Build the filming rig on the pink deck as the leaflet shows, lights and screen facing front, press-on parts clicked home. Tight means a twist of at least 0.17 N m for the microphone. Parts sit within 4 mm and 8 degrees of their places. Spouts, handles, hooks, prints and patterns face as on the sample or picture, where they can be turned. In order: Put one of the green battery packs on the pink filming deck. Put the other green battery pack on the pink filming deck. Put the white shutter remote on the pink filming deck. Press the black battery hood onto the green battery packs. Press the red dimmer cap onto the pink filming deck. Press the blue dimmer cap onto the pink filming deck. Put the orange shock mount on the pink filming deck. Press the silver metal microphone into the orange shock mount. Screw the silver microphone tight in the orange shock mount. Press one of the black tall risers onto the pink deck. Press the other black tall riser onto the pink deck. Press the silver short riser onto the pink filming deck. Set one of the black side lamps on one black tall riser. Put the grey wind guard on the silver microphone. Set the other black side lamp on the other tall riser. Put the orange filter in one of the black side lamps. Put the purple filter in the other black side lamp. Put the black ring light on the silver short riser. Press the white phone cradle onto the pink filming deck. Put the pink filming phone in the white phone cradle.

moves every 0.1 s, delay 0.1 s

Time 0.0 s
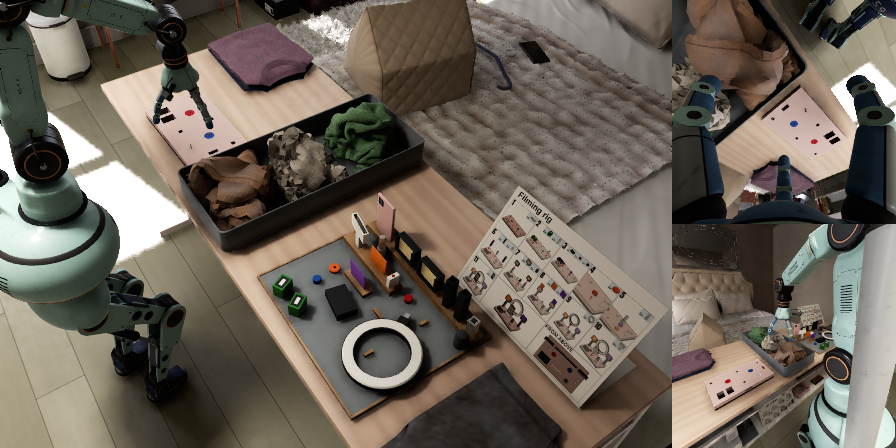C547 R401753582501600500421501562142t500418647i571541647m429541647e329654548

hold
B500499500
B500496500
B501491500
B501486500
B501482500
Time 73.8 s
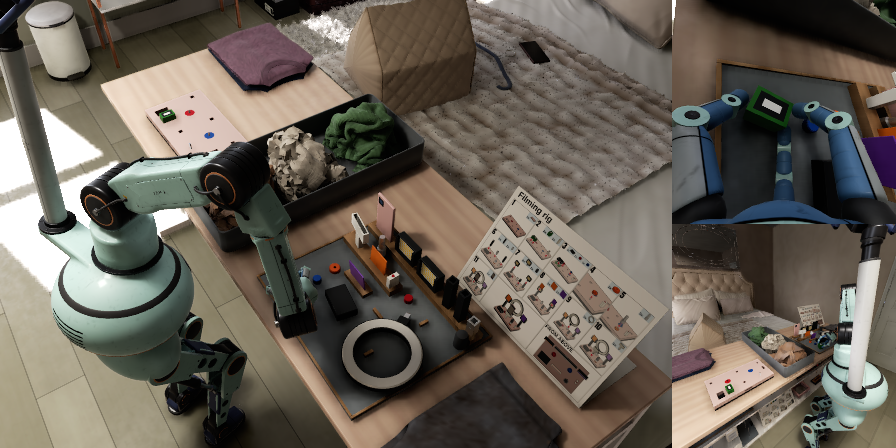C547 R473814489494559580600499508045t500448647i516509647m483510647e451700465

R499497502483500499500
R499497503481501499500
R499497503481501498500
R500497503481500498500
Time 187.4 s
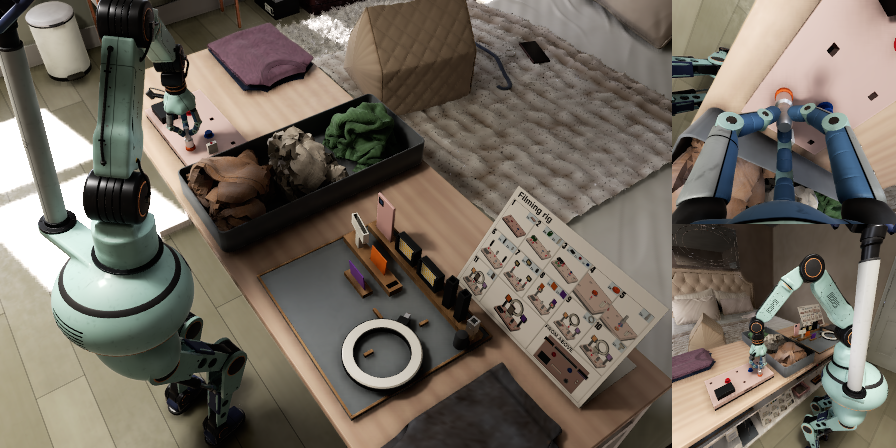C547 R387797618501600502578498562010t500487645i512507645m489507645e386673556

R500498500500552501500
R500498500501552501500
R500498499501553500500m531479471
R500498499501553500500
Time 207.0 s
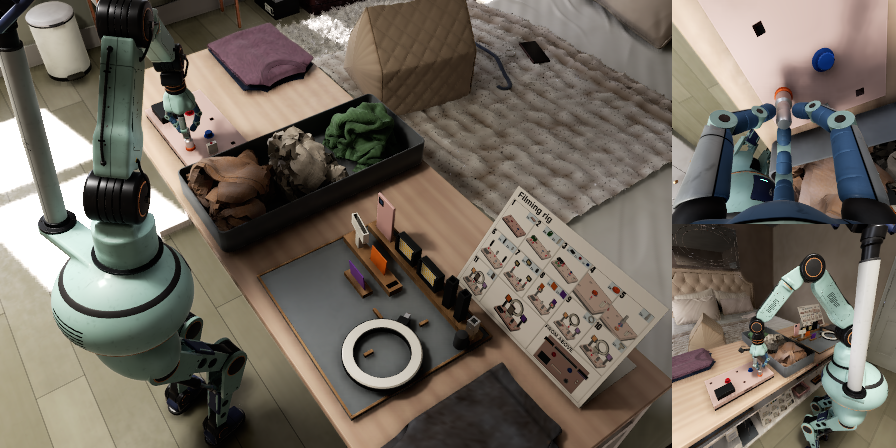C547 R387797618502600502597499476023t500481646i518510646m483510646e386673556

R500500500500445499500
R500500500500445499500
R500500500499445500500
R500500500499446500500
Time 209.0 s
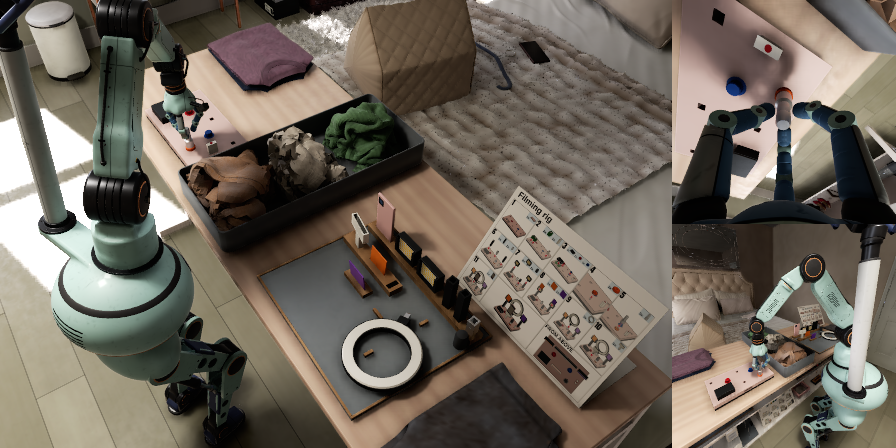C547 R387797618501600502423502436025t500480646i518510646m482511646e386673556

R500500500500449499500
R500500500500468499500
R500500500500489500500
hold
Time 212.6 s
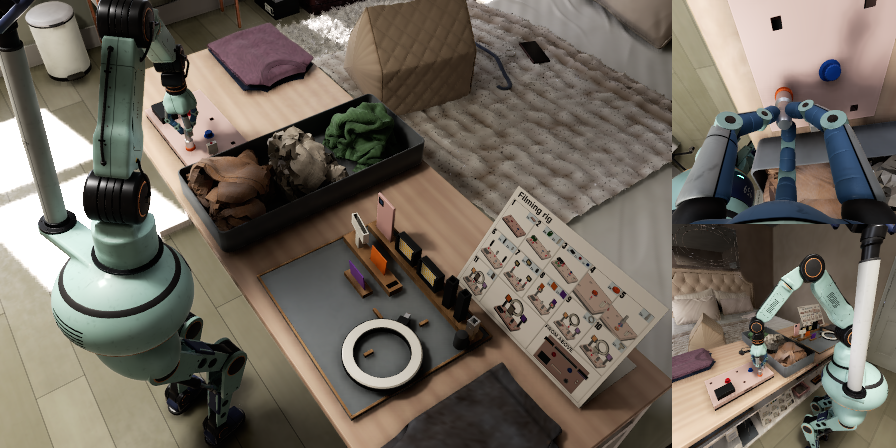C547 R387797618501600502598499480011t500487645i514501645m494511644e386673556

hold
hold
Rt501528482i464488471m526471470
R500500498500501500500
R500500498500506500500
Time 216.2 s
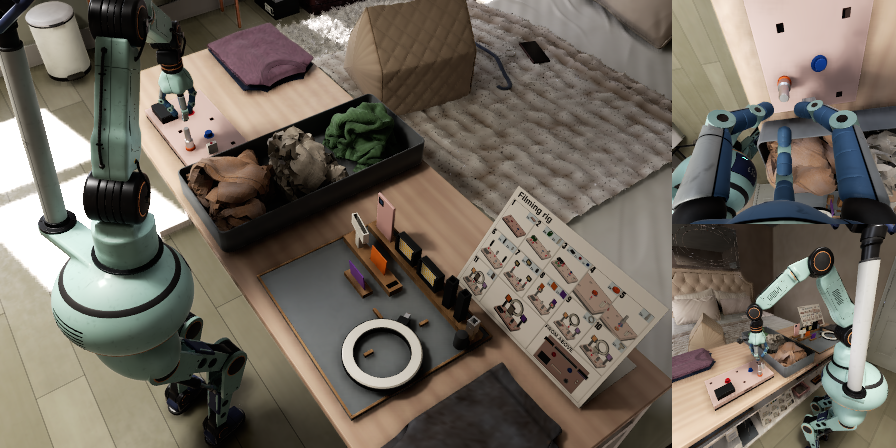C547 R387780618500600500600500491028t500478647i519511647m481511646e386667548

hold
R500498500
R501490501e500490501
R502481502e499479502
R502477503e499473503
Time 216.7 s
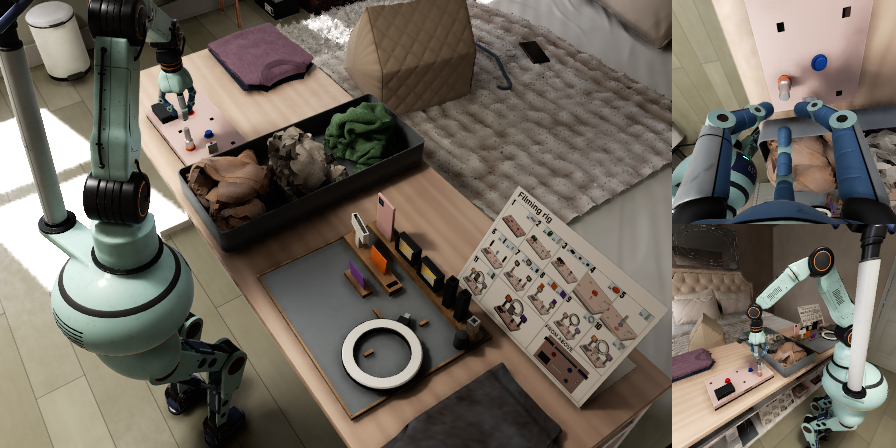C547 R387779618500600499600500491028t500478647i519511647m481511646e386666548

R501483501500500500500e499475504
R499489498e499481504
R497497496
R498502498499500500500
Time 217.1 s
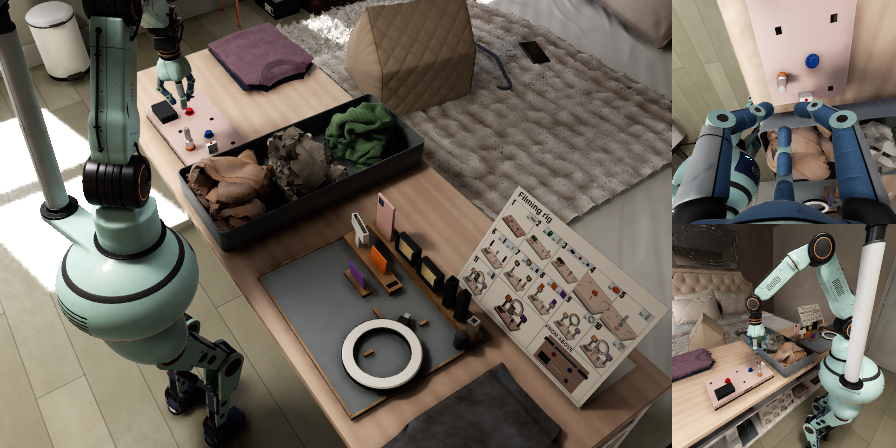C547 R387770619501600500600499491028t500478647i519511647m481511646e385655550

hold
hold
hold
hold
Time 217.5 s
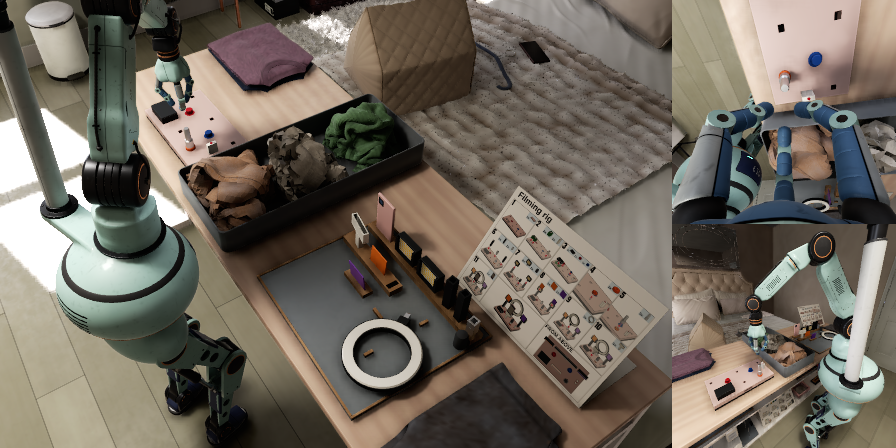C547 R386771618501600499600499491028t500478647i519511647m481511646e385656550

R500500500 B503495500
B507487500
B510478500
B513473500
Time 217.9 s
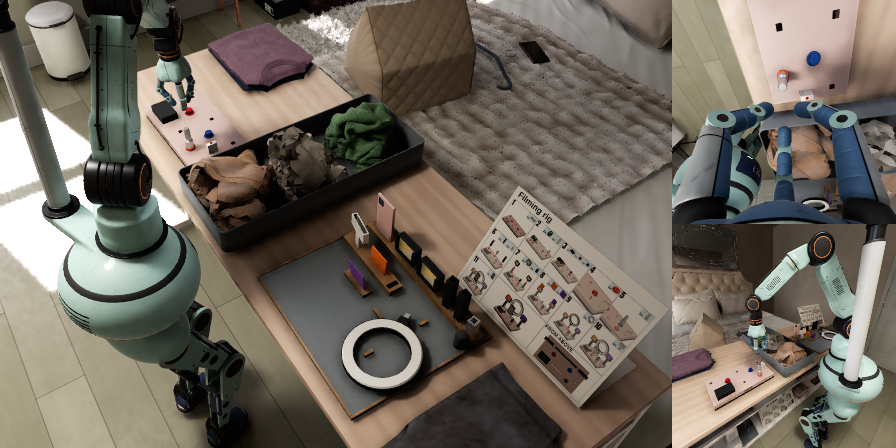C547 R388771618501600499600499491028t500478647i519511647m481511646e388656549

B514471500
B514472500
B512476500
B508483500
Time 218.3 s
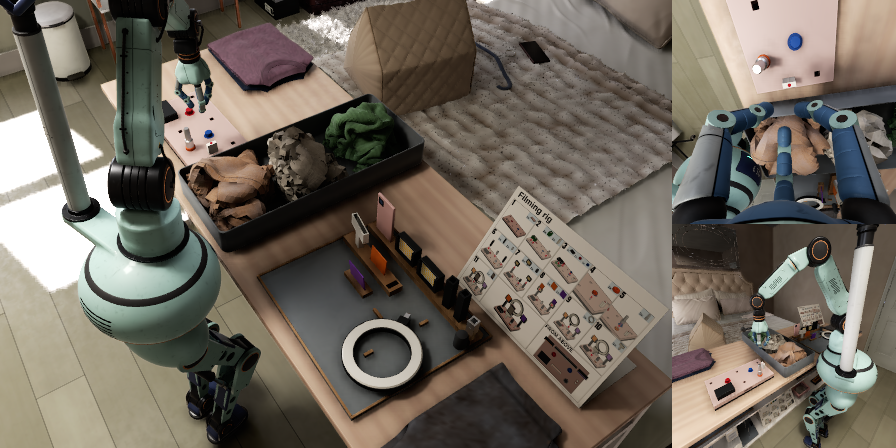C547 R403771615501600499600499491028t500478647i519511647m481511646e401656546

B504492500
hold
hold
hold
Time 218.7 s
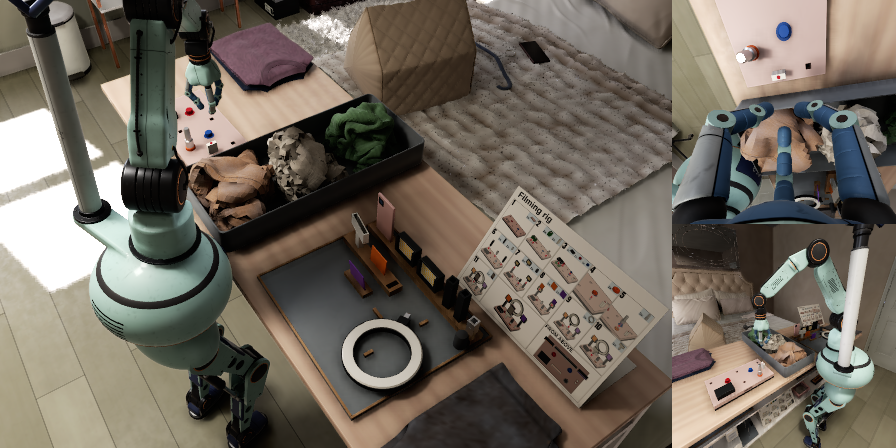C547 R408771614500600499600500491028t500478647i519511647m481511646e406656545

hold
hold
hold
R502491499t500498500i502501500m497501501
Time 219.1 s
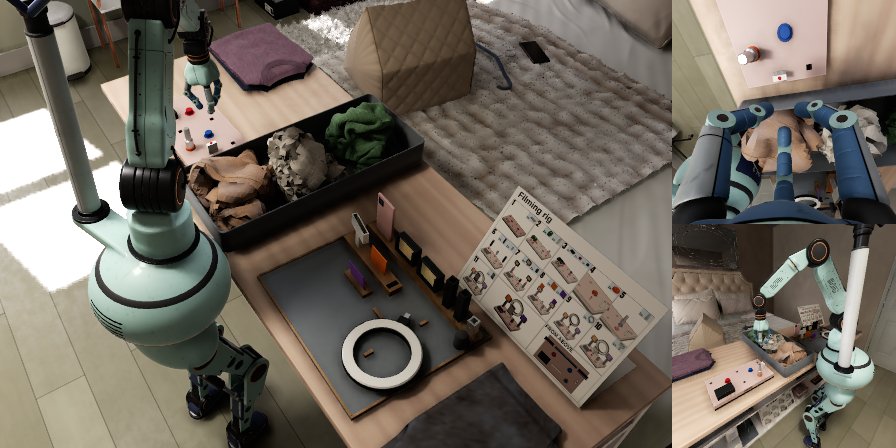C547 R407771614501600499600499491028t500478647i519511647m481511646e406656545

R507482496500499500500t500495500i504502500m495502501
R521482487500497500500
R534489478500495500500i503502500
R542497473500495500500
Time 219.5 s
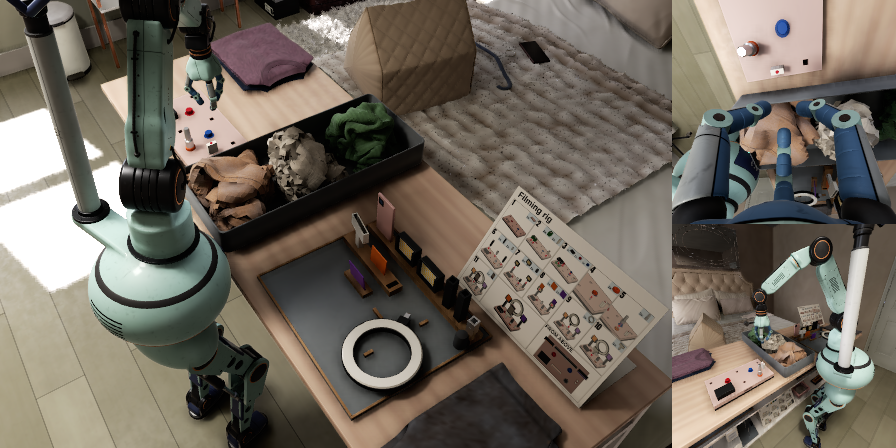C547 R412765611501600499600499493035t500474647i522513647m478513647e407653541

R545501470500494500500
R546503470500494500500
R546503471500494499500
R546504471499494499500
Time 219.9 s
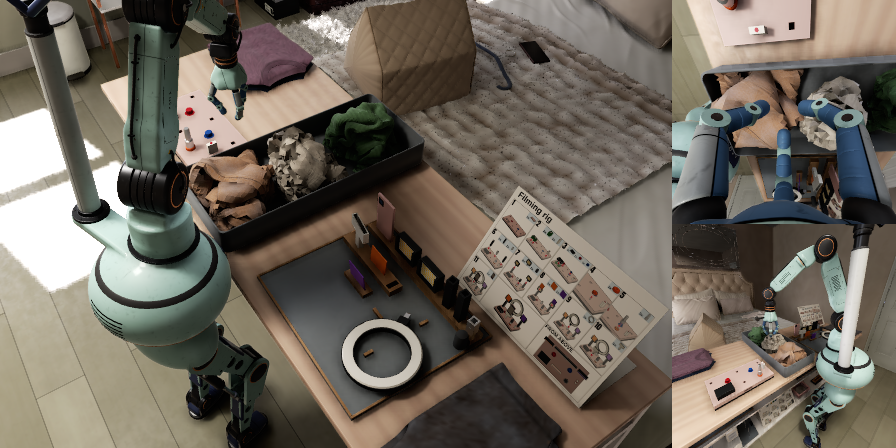C547 R430765599500600500600500501038t500473647i523514647m477513647e413650532

R545504471500494499500
R546504470500494499500
R546503470500494499500
R545503471499494500500
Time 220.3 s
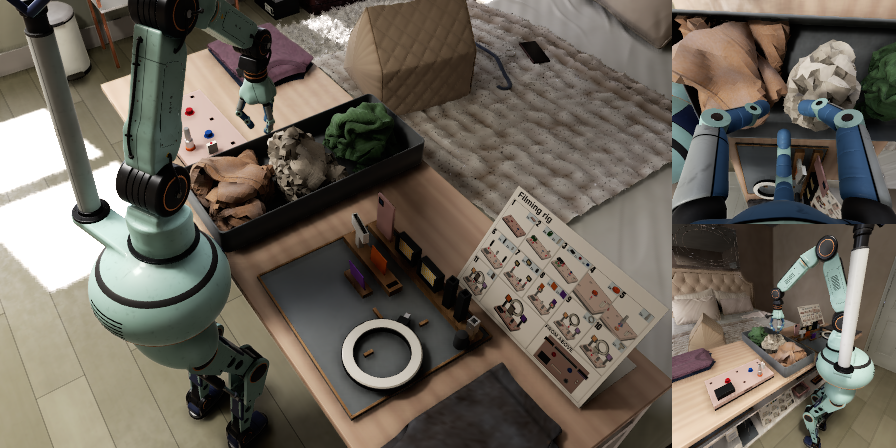C547 R451767586500600500599500511038t500473647i523514647m477513647e418649527

R545504470499494500500
R544504470500494499500
R544504469500494499500
R544503468500494499500
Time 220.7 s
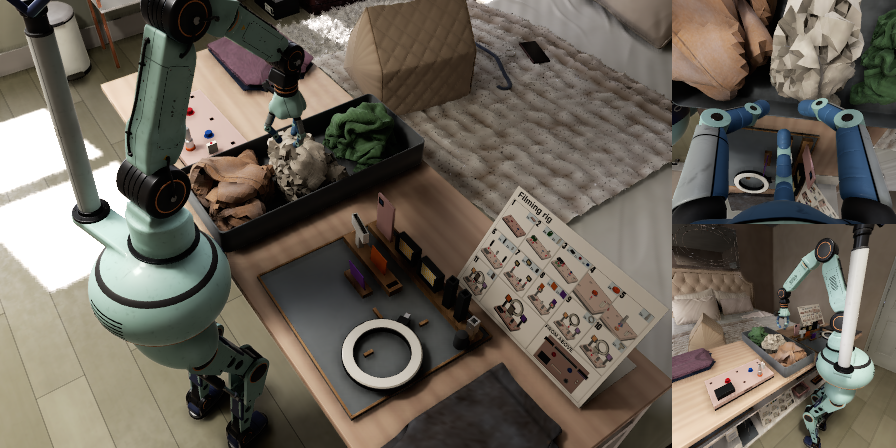C547 R470768573500600500598500520038t500473647i523514647m477513647e424650525

R544503467500493499500
R543504466499493499500
R542504466499494499500
R542504464500494499500
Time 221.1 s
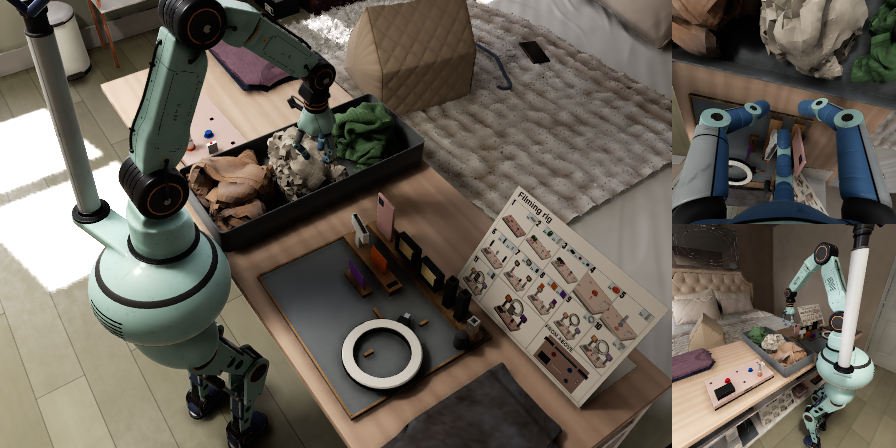C547 R489769558500600501596500529038t500473647i523514647m477513647e432652522

R540503464500494499500
R539504464499494499500
R539504463499494499500
R539504462499494500500
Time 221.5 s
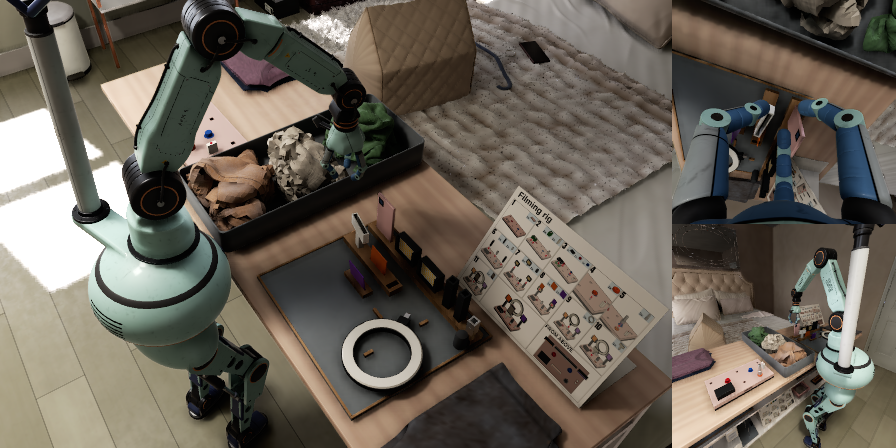C547 R506771542500600501593499538038t500473647i523514647m477513647e442655519

R538503462500494500500
R538504461500494499500
R536504460500494499500
R536504459499494499500
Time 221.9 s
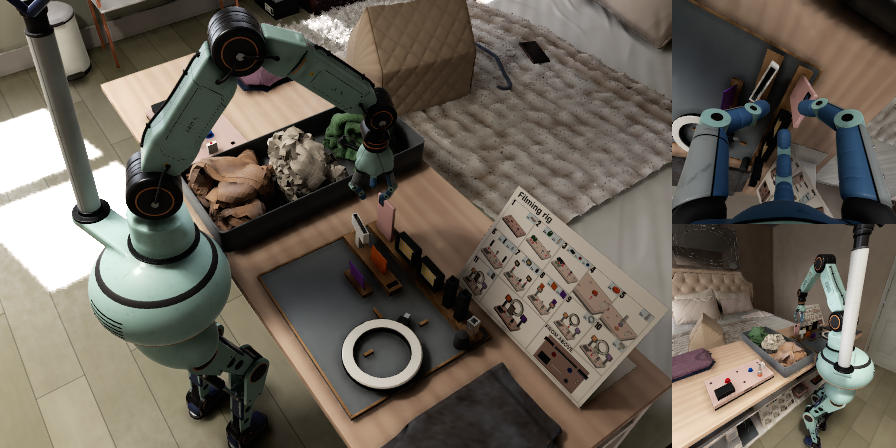C547 R523773525500600501589499546038t500473647i523514647m477513647e453660513

R536503459499494499500
R536503459500494500500
R535504459500494500500
R535504459499494499500
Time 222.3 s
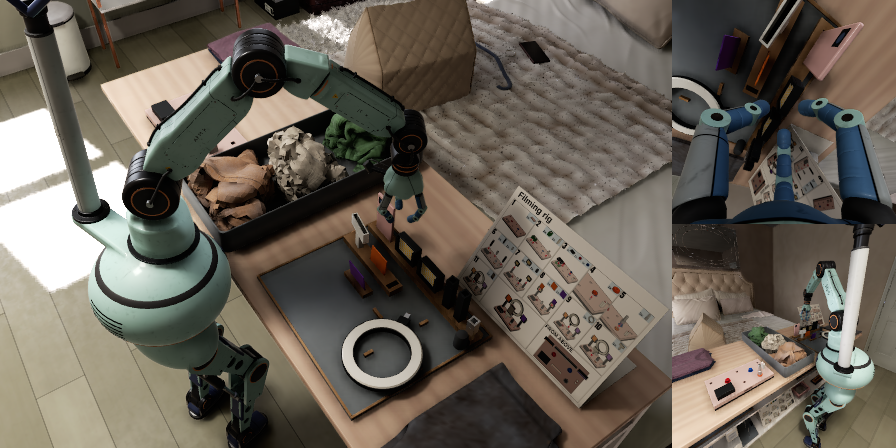C547 R539774507500600501584500554038t500473647i523514647m477513647e464668506

R535504460499494499500
R536504459500494499500
R536504459500494499500
R534506461500494499500
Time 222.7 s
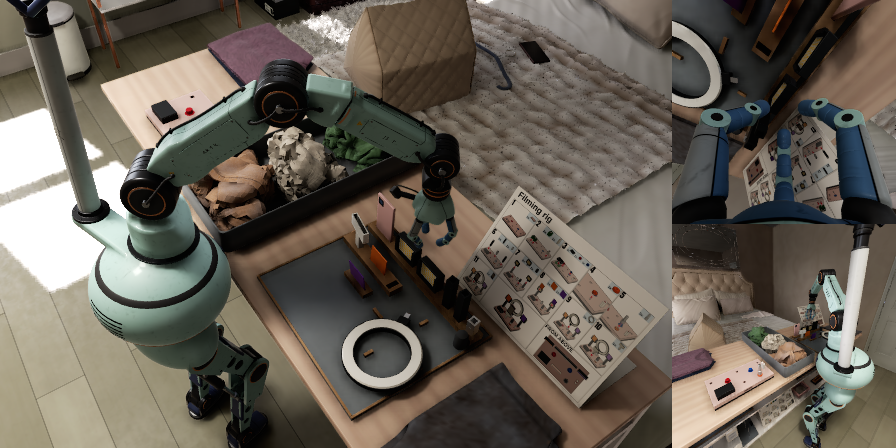C547 R554775489500600501579500562038t500473647i523514647m477513647e474680497

R530510465499495500500
R521516476499497500500
R510519489
R503512497
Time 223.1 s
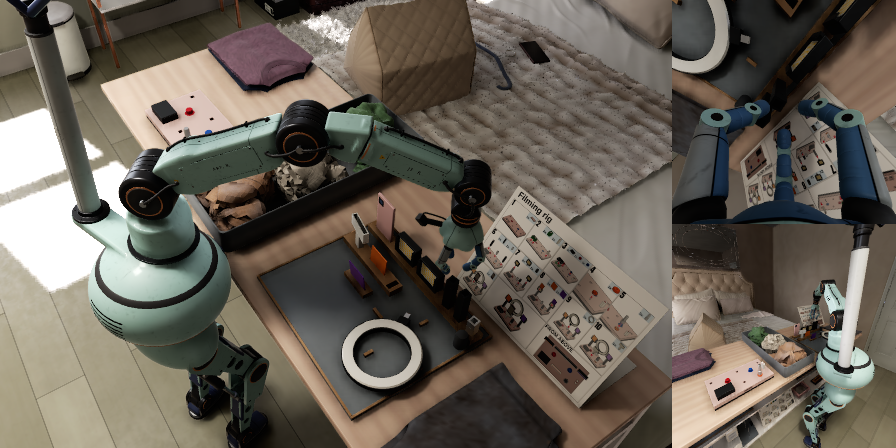C547 R566780475499600500574500567038t500473647i523514647m477513647e484696489

R501503500500500499500
hold
hold
hold
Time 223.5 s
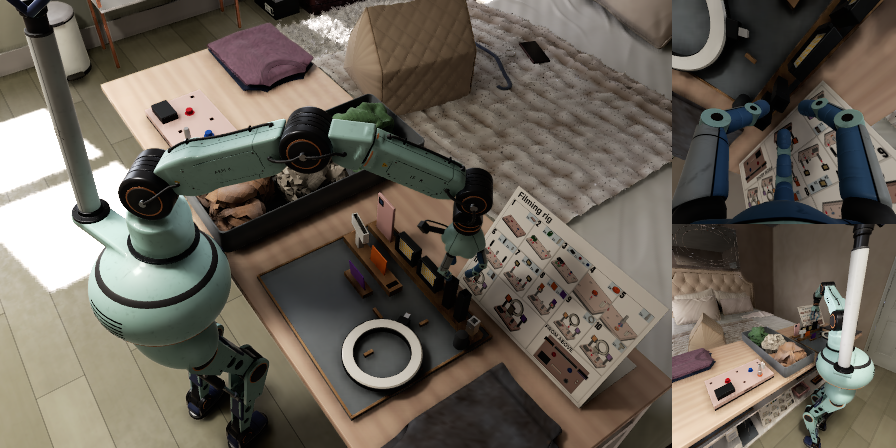C547 R567783474500600500574500567038t500473647i523514647m477513647e485698488

R500510499500500499500
R500520498
R500525498500499499500
R500523499
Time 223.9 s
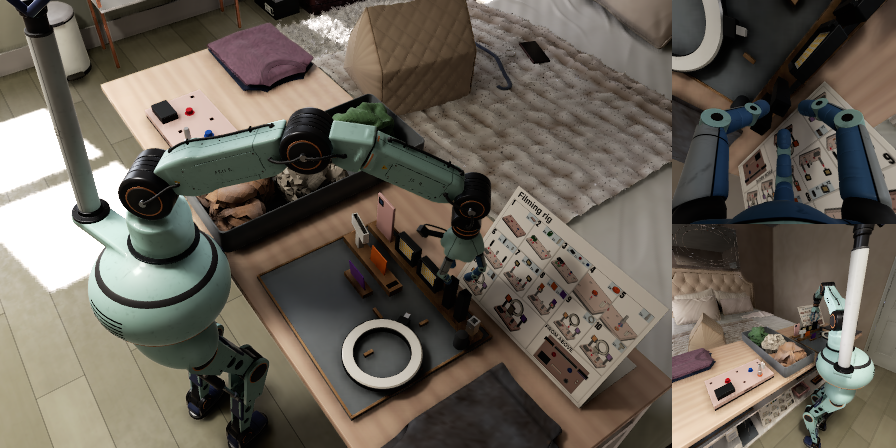C547 R567787474501600500574499567038t500473647i523514647m477513647e485699488

R500513500
R500504500
hold
hold
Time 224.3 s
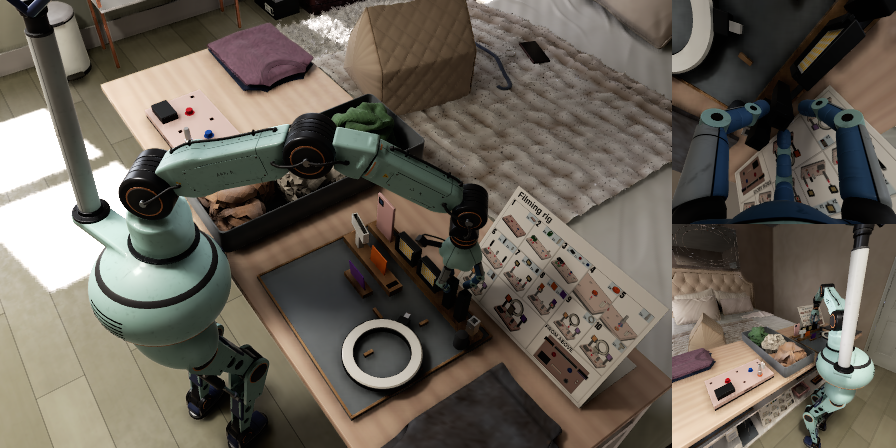C547 R567793473502600500573499568038t500473647i523514647m477513647e486701488

hold
Rt500505500i495497500m505497500
hold
Rt500505500i495497500m505497500
Rt500505500i495497500m506497500
Rt500505500i495497500m505497500
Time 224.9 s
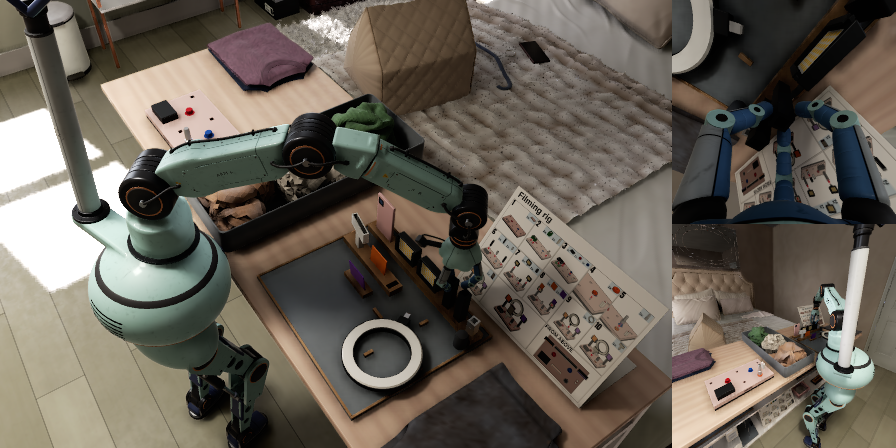C547 R567793473502600500573499568029t500477647i519511647m481511647e486701488

Rt500501500i499499500m506497500
Rt500504498i494496497m506497497
Rt500513494i484490491m515491491
Rt500518491i478488487m520489487
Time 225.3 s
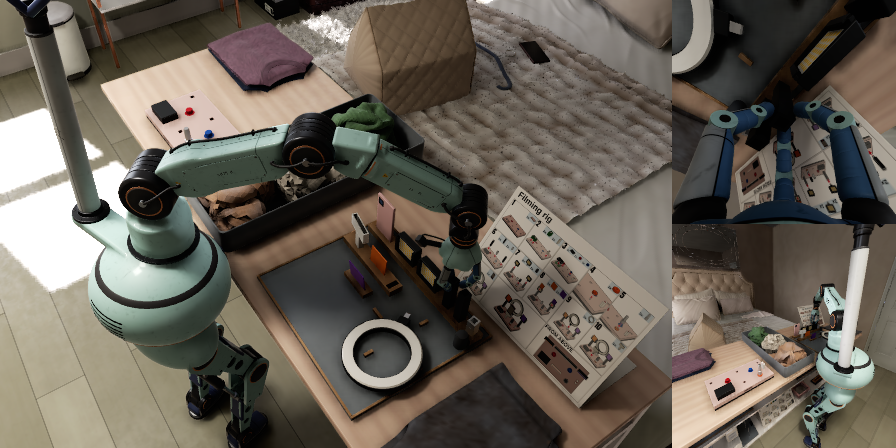C547 R567793473502600500573499568024t500479647i518510648m484509648e486701488

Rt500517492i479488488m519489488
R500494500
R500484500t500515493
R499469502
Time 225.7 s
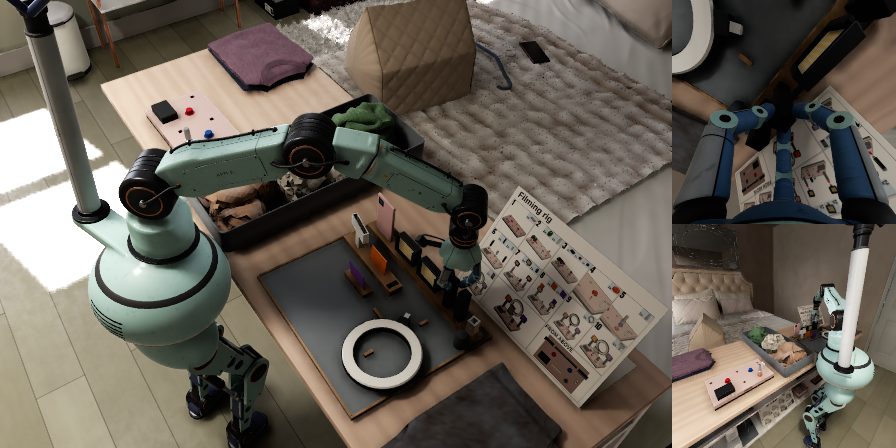C547 R567793473501600500573499568021t500480646i517510647m485508647e486701488

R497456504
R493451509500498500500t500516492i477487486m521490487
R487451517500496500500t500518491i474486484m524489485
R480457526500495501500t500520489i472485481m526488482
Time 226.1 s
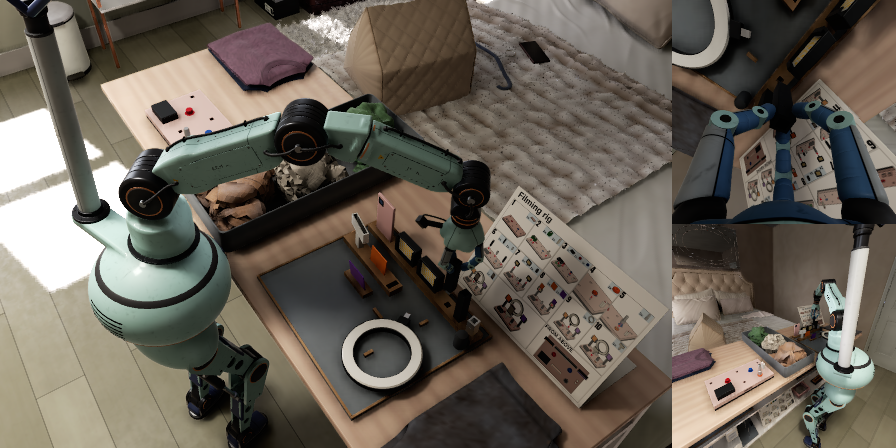C547 R565773476502600500572498569020t500481646i517509647m485507646e480688491

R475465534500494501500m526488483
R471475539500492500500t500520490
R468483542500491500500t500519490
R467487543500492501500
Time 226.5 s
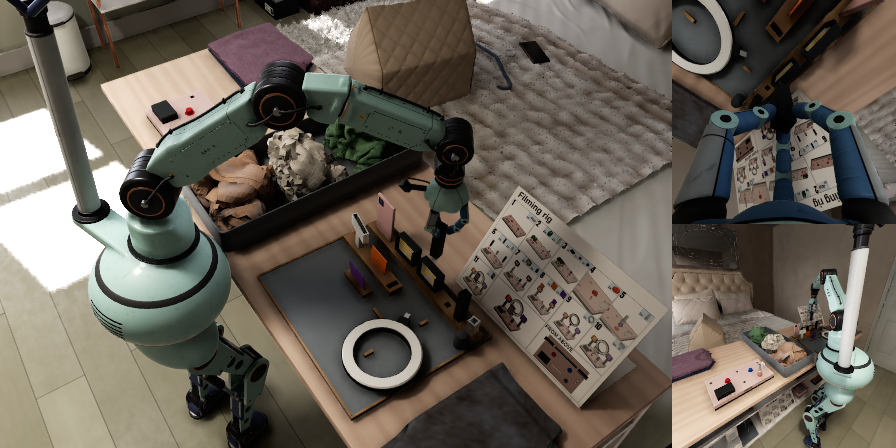C547 R554760491502600500564498576020t500482645i517509647m485507646e468672499

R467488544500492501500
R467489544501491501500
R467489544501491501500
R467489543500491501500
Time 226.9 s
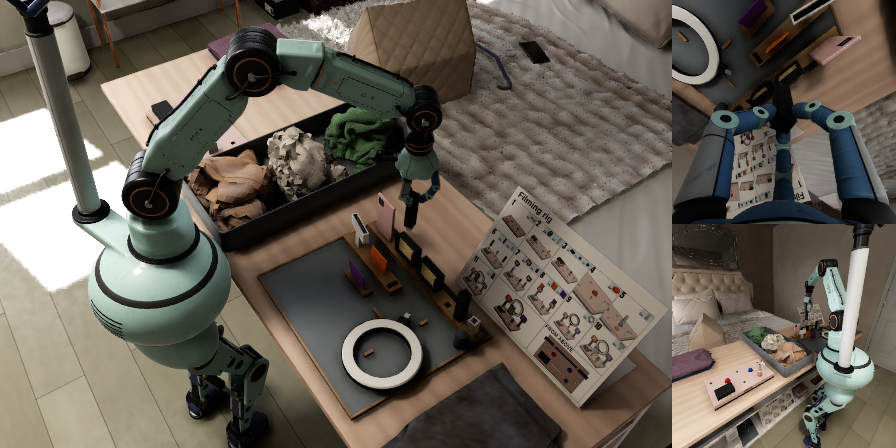C547 R541755508502600500555499583020t500482645i517509647m485507646e458663506

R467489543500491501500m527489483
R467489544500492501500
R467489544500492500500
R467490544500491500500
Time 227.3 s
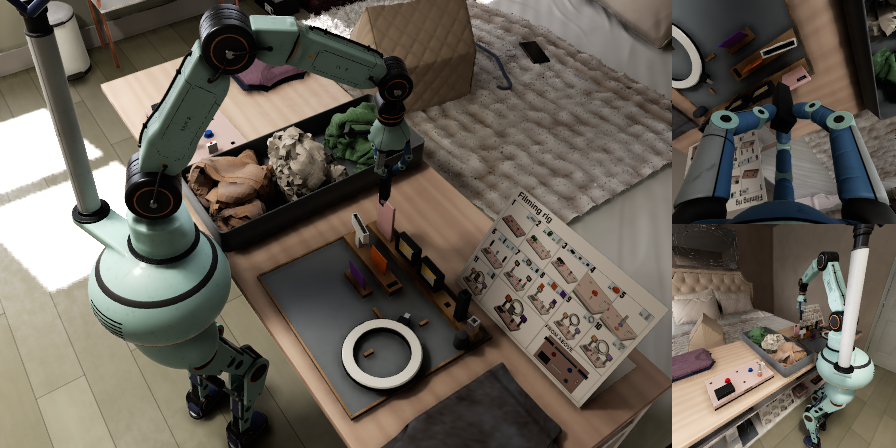C547 R527751527502600500544499590020t500482645i517509647m485508646e447656512

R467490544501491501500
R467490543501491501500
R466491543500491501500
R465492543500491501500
